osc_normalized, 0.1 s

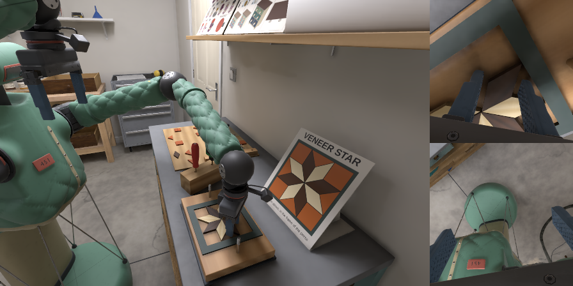R 429 -205 410, 0 0 -100, 0 -100 0, 110. L 829 -226 51, 0 0 -100, -41 -91 0, 41. Camera 783 -668 553, -2 89 -45, 100 2 0

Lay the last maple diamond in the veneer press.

[0.000, 0.000, 0.000, 0.000, 0.000, 0.000, -1.00, 0.000, 0.005, 0.038, 0.000, 0.000, 0.000, 0.25]
